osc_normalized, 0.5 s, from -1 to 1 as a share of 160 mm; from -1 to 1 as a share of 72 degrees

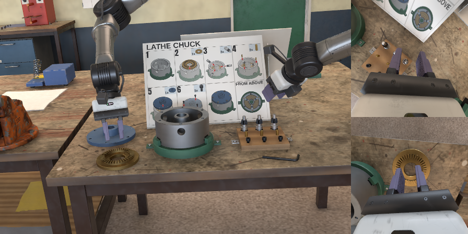R 591 -251 78, 31 28 -91, 67 -74 0, 28. L 247 94 132, -36 -62 -70, -86 50 0, 36. Base. Camera 1381 438 499, -80 -49 -34, -50 86 -7

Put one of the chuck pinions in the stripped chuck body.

[-0.002, 0.012, -0.229, -0.001, -0.006, 0.000, -0.44, 0.000, 0.000, 0.000, 0.000, 0.000, 0.000, 0.23, 0.000, 0.000, 0.000]
